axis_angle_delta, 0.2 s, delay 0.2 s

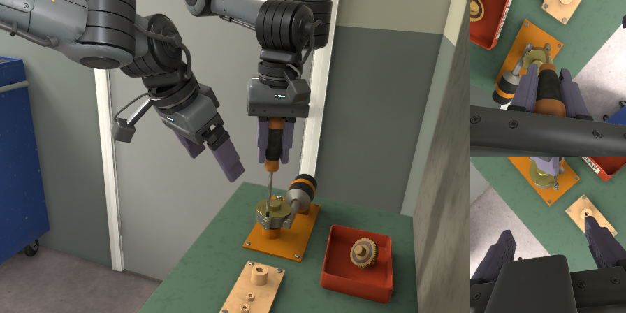R 272 -92 202, 26 44 -86, 86 -51 0, 94. L 347 -14 194, 0 0 -100, -92 -38 0, 28. Base. Camera 505 -634 461, -32 86 -40, 93 36 5

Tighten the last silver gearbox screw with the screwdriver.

right position: 0.0 0.0 0.0
left position: 0.0 0.1 0.7; rotation: -0.01 -0.02 1.00 21.6; gripper: 0.0
